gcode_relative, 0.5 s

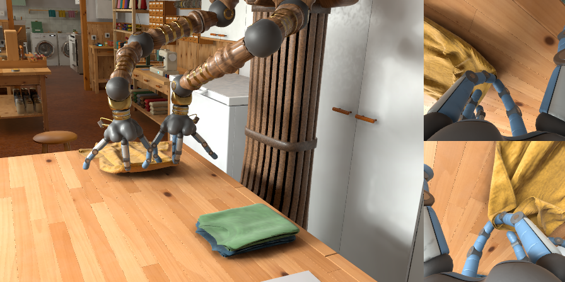R 712 127 912, -9 0 -100, -93 36 9, 182, tips 0 -142 158, 9 1 174, 0 60 179, -10 0 175. L 528 145 911, 9 -1 -100, -93 36 -9, 191, tips 0 151 152, 9 -1 175, 0 -60 179, -9 0 174. Base. Camera 1242 1494 1440, -52 -80 -28, -84 54 3

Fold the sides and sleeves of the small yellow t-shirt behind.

T1 G91 G1 X4.1 Y43.4 Z-4.8
T2 G91 G1 X4.7 Y42.8 Z-4.8 A0.0 B0.0 C0.0 S191.0
